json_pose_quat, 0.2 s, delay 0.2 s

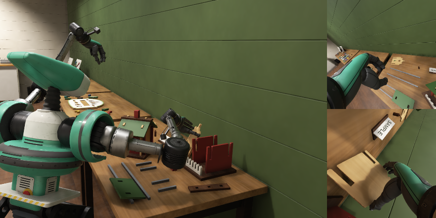R 633 -458 115, 41 -79 -46, 82 54 -19, 96, tips 15 -19 120, 21 115 118, 4 113 124, -12 107 121, -28 104 103. L 598 84 479, 24 -17 -96, -97 -8 -23, 28, tips 15 -25 124, 24 -68 125, 6 -68 125, -10 -40 66, -22 -39 59. Base. Camera -761 -781 576, 92 33 -23, 34 -94 2
{"right": {"position": [0.633, -0.458, 0.115], "rotation": [0.411, 0.364, 0.774, -0.315], "gripper": 0.096, "thumb": [0.015, -0.019, 0.120], "index": [0.021, 0.115, 0.118], "middle": [0.004, 0.113, 0.124], "ring": [-0.012, 0.107, 0.121], "little": [-0.028, 0.104, 0.103]}, "left": {"position": [0.598, 0.084, 0.479], "rotation": [0.020, -0.720, 0.678, -0.147], "gripper": 0.028, "thumb": [0.015, -0.025, 0.124], "index": [0.024, -0.068, 0.125], "middle": [0.006, -0.068, 0.125], "ring": [-0.010, -0.040, 0.066], "little": [-0.022, -0.039, 0.059]}, "base": [0.000, 0.000, 0.000]}

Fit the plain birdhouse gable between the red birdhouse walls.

{"right": {"position": [0.633, -0.442, 0.190], "rotation": [0.414, 0.364, 0.770, -0.320], "thumb": [0.012, -0.008, 0.123], "index": [0.021, 0.110, 0.119], "middle": [0.005, 0.096, 0.127]}, "left": {"index": [0.024, -0.068, 0.126], "little": [-0.021, -0.039, 0.059]}, "base": [0.000, 0.000, -0.001]}
